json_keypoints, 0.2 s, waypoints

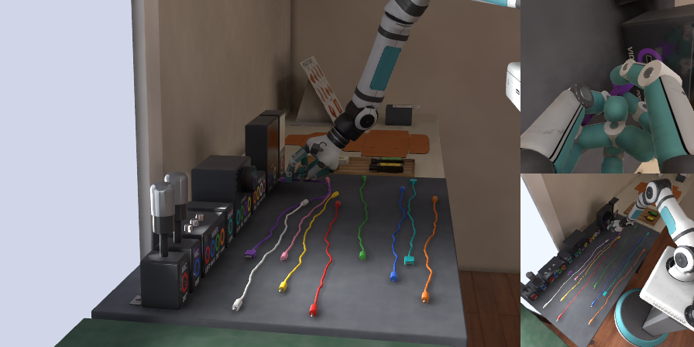R 670 -320 34, 68 3 -73, 27 -94 22, 19, tips 0 13 126, 20 -9 146, 10 19 146, 15 -10 105, 22 8 81. Base. Camera 361 1780 519, 19 -96 -21, -98 -19 0
{"arm": {"points": [588.4, -323.0, 122.0, 664.6, -301.2, 29.8, 675.2, -337.9, 38.2], "thumb": [0.0, 12.8, 125.7], "index": [20.2, -8.6, 146.3], "middle": [10.1, 19.4, 146.2], "ring": [15.0, -9.9, 104.9], "little": [21.8, 8.0, 81.2]}, "base": [0.0, 0.0, 0.000]}

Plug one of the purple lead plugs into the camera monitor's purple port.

{"arm": {"points": [576.0, -315.5, 124.9, 652.4, -293.5, 32.2, 663.2, -336.3, 41.9], "thumb": [0.0, 28.1, 100.9], "index": [11.2, 4.4, 139.8], "middle": [11.9, 5.2, 141.2], "ring": [12.3, -17.2, 93.9], "little": [19.7, 6.0, 93.3]}, "base": [0.1, 0.0, 0.000]}
